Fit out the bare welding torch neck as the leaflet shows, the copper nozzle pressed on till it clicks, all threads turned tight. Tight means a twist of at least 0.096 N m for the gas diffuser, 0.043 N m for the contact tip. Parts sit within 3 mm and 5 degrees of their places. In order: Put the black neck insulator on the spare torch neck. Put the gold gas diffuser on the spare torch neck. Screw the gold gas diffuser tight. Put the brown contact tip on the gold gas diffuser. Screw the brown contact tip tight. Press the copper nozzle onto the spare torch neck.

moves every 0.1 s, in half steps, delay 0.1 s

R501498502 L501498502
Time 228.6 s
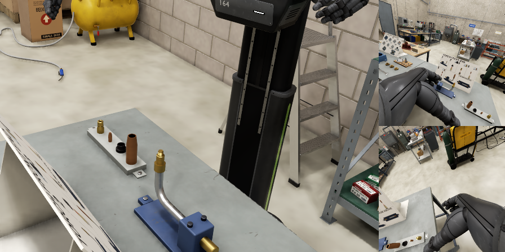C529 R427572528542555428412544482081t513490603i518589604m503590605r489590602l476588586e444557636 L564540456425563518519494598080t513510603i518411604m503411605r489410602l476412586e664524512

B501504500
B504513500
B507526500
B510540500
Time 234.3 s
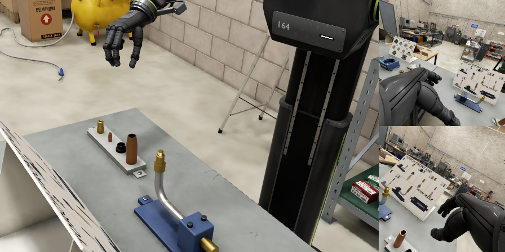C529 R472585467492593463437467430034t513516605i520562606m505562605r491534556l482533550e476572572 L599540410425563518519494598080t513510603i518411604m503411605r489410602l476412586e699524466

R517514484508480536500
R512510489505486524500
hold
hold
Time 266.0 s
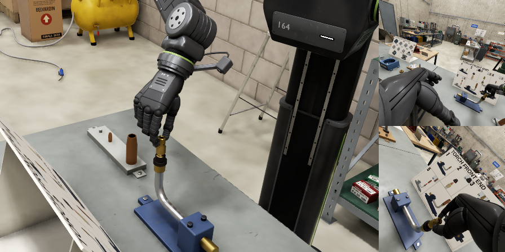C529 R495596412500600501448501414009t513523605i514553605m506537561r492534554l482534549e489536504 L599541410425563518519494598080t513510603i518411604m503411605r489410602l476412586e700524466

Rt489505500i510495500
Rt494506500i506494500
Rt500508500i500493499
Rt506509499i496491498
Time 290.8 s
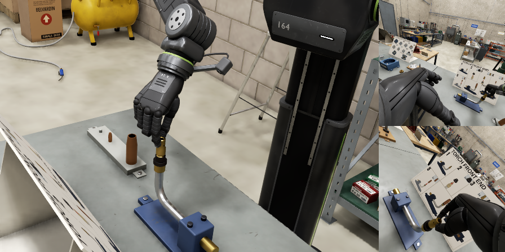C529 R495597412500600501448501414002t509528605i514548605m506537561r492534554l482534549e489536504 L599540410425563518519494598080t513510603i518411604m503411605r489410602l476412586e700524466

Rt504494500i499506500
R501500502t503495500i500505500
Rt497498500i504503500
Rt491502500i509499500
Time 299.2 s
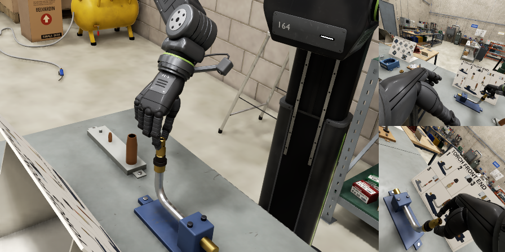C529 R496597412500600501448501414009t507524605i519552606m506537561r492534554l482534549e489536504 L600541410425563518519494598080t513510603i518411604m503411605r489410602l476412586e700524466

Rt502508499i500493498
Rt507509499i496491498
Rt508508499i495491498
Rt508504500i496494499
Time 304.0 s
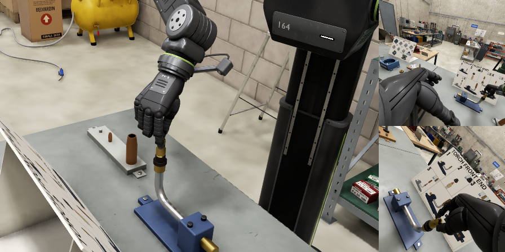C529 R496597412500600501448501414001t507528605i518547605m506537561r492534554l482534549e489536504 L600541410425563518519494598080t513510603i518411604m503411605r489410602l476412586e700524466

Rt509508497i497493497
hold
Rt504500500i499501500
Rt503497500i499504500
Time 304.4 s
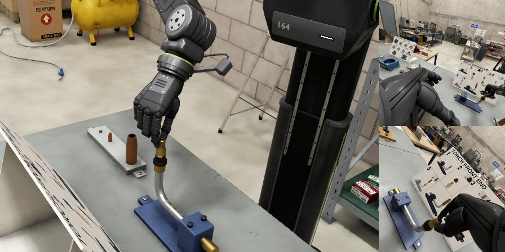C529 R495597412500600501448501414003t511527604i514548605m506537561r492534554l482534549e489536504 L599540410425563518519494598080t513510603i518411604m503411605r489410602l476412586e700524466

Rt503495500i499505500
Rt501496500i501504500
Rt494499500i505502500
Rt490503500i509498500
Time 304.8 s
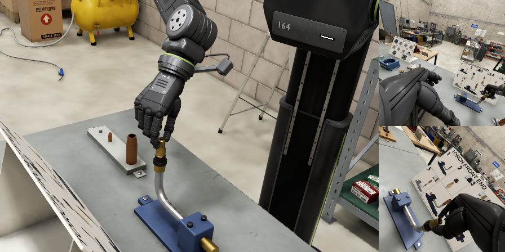C529 R496597412500600501448501414010t512523605i515553605m506537561r492534554l482534549e489536504 L600541410425563518519494598080t513510603i518411604m503411605r489410602l476412586e700524466

Rt489506500i510495500
Rt494506500i506494500
Rt500507500i500493499
Rt506509499i496491498
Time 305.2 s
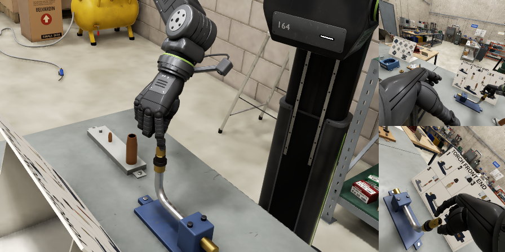C529 R496597412500600501448501414002t502528605i524548605m506537561r492534554l482534549e489536504 L599541410425563518519494598080t513510603i518411604m503411605r489410602l476412586e700524466

Rt508509498i495491497
Rt508505499i496494498
hold
Rt508504499
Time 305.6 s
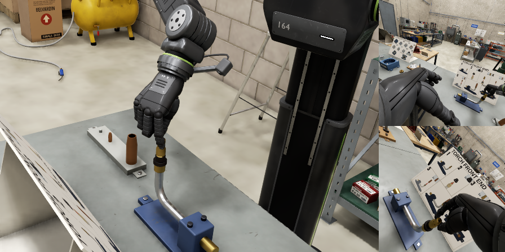C529 R495597412500600501448501414000t505532604i520546605m506537561r492534554l482534549e489536504 L599541410425563518519494598080t513510603i518411604m503411605r489410602l476412586e700524466

Ri497494497
Rt509505498i496494497
Rt509505498i496494497
Rt509506498i496493497
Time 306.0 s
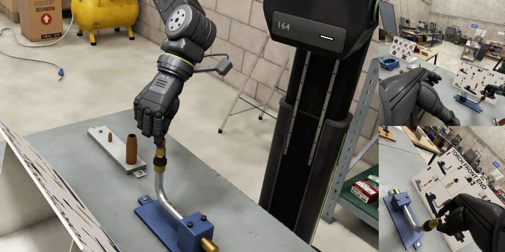C529 R495597412500600501448501414000t507529604i517548605m506537561r492534554l482534549e489536504 L599541410425563518519494598080t513510603i518411604m503411605r489410602l476412586e700524466

Rt509507498
hold
Rt505498500i500502500
Rt504495500i499505500
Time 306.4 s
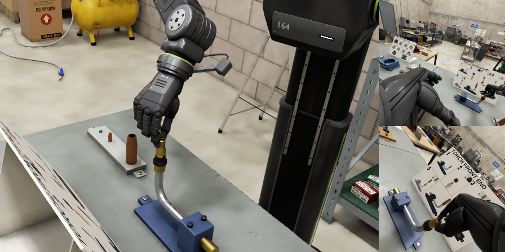C529 R495597412500600501448501414003t510527604i513549605m506537561r492534554l482534549e489536504 L599540410425563518519494598080t513510603i518411604m503411605r489410602l476412586e700524466

Rt503495500i500505500
Rt497497500i503503500
Rt492501500i508500500
Rt489504500i510496500
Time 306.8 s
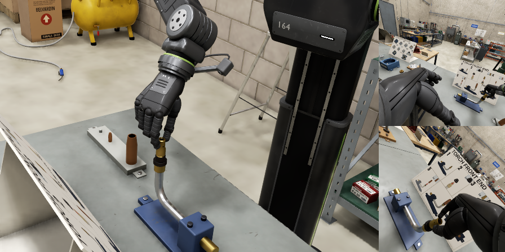C529 R496597412500600501448501414010t511523604i515553605m506537561r492534554l482534549e489536504 L600541410425563518519494598080t513510603i518411604m503411605r489410602l476412586e700524466

Rt492506500i508494500
Rt497507500i502494500
Rt503508499i497492498
Rt507509499i495491497
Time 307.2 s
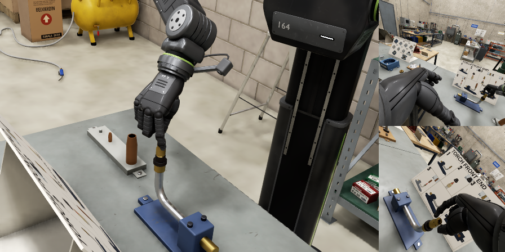C529 R495597412500600501448501414000t502529605i523547605m506537561r492534554l482534549e489536504 L599541410425563518519494598080t513510603i518411604m503411605r489410602l476412586e700524466

Rt508505500i496493498
Ri497494498
Rt508504499i497495498
Ri497494497
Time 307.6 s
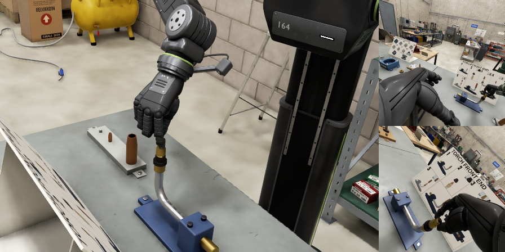C529 R495597412500600501448501414000t505531605i521546605m506537561r492534554l482534549e489536504 L599541410425563518519494598080t513510603i518411604m503411605r489410602l476412586e700524466

Rt508505498i496494497
Rt509506498i496494497
Rt509506498i496493497
Rt509507498
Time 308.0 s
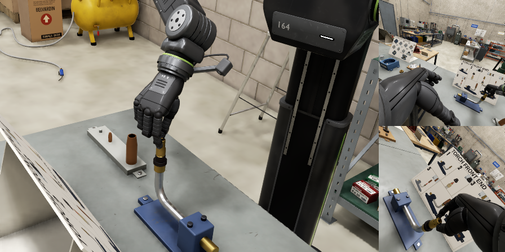C529 R495597412500600501448501414001t507529604i516548605m506537561r492534554l482534549e489536504 L599541410425563518519494598080t513510603i518411604m503411605r489410602l476412586e700524466

hold
Rt505499500i499501500
Rt504496500i499504500
Rt503495500i499505500
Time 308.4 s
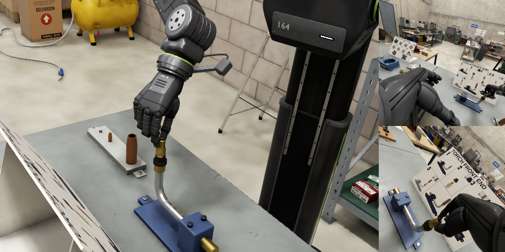C529 R495597412500600501448501414004t511527605i513549605m506537561r492534554l482534549e489536504 L599540410425563518519494598080t513510603i518411604m503411605r489410602l476412586e700524466

Rt500497500i502504500
Rt493499500i506501500
Rt490503500i510498500
Rt489506500i509495500
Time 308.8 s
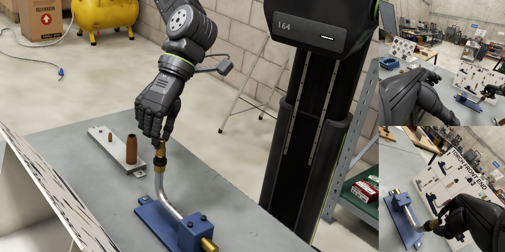C529 R496597412500600501448501414009t507523605i519553605m506537561r492534554l482534549e489536504 L600541410425563518519494598080t513510603i518411604m503411605r489410602l476412586e700524466

Rt495507500i505494500
Rt502508499i499492499
Rt507509499i495491498
Rt508508499i495491498
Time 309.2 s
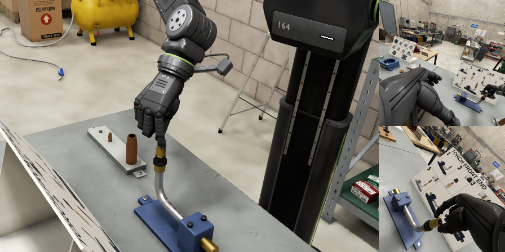C529 R496597412500600501448501414000t503531605i523546605m506537561r492534554l482534549e489536504 L599541410425563518519494598080t513510603i518411604m503411605r489410602l476412586e700524466

Rt507504500i496494498
Rt508504499
Ri497495497
Rt509505498i497494497
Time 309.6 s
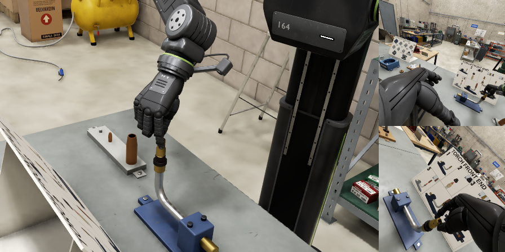C529 R495597412500600501448501414000t505531605i520546606m506537561r492534554l482534549e489536504 L599541410425563518519494598080t513510603i518411604m503411605r489410602l476412586e700524466

Ri496494497
Rt509506498
Rt509507498i497493497
hold
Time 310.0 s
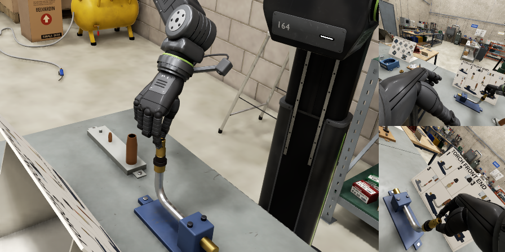C529 R495597412500600501448501414001t508529604i516548605m506537561r492534554l482534549e489536504 L599541410425563518519494598080t513510603i518411604m503411605r489410602l476412586e700524466

hold
Rt504497500i499503500
Rt504494500i499506500
Rt502495500i500505500
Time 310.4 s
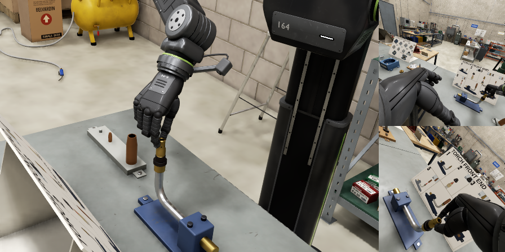C529 R495597412500600501448501414006t512525605i513551605m506537561r492534554l482534549e489536504 L599540410425563518519494598080t513510603i518411604m503411605r489410602l476412586e700524466

Rt497498500i504502500
R499500504t491502500i509498500
Rt489505500i510495500
Rt492506500i507494500
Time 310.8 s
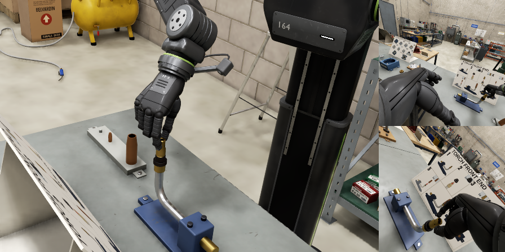C529 R496597412500600501448501414008t507524605i520552605m506537561r492534554l482534549e489536504 L600541410425563518519494598080t513510603i518411604m503411605r489410602l476412586e700524466

Rt499507500i501494499
Rt505509499i496492498
Rt508509499i495491498
Rt508505499i496494498
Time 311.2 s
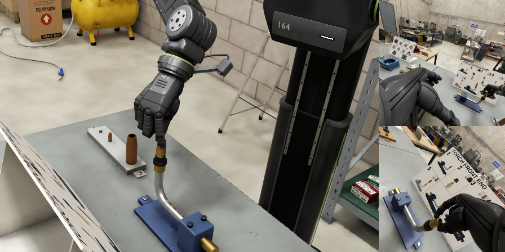C529 R496597412500600501448501414000t504531605i522546605m506537561r492534554l482534549e489536504 L599541410425563518519494598080t513510603i518411604m503411605r489410602l476412586e700524466

hold
Ri496494497
Rt508504499
Ri496494497
